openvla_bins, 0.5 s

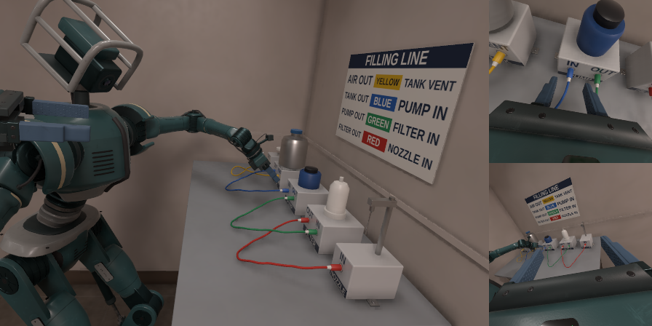R -238 -61 434, 88 2 48, 44 37 -81, 110. L 120 53 1194, 63 72 31, 13 30 -95, 50. Base. Camera 495, 10 -95 -29

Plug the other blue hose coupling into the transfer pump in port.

128 128 128 128 128 128 255 78 86 108 128 128 128 116 128 128 128
